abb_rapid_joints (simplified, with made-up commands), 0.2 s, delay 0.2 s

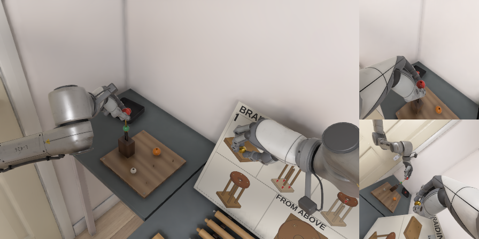R joints 49 89 -53 115 142 -26 -74, 601 -293 271, 41 34 -85, 22 87 45, 8, tips 17 39 134, 25 64 135, 7 63 135, -11 47 60. L joints 36 21 -46 111 -4 -91 115, 675 55 189, 45 -46 -77, -72 -70 0, 11, tips 16 -32 134, 17 -71 135, 7 -49 69, -11 -46 61. Torso joints 783. Base. Camera 128 -263 737, 72 20 -67, 35 -93 10
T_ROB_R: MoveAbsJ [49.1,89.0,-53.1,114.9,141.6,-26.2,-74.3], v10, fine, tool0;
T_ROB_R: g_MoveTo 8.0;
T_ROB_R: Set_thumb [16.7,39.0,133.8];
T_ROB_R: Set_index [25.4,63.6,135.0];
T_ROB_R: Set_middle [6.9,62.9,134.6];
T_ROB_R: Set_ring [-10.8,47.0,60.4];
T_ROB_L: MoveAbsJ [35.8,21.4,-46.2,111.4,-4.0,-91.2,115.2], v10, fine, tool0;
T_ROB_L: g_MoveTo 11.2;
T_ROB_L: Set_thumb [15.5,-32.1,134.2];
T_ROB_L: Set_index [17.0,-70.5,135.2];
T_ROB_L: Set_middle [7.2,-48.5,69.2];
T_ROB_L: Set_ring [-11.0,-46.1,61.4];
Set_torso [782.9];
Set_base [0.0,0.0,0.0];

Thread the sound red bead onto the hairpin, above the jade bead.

T_ROB_R: g_MoveTo 0.0;
T_ROB_R: Set_thumb [17.7,46.3,131.7];
T_ROB_R: Set_index [24.1,57.6,133.0];
T_ROB_R: Set_middle [6.9,60.9,133.8];
T_ROB_R: Set_ring [-10.8,47.1,60.4];
T_ROB_L: MoveAbsJ [33.3,21.6,-48.2,108.3,-6.3,-86.4,117.2], v150, fine, tool0;
T_ROB_L: g_MoveTo 0.0;
T_ROB_L: Set_thumb [15.6,-38.3,132.8];
T_ROB_L: Set_index [17.2,-64.8,133.8];
T_ROB_L: Set_ring [-11.0,-45.7,61.8];
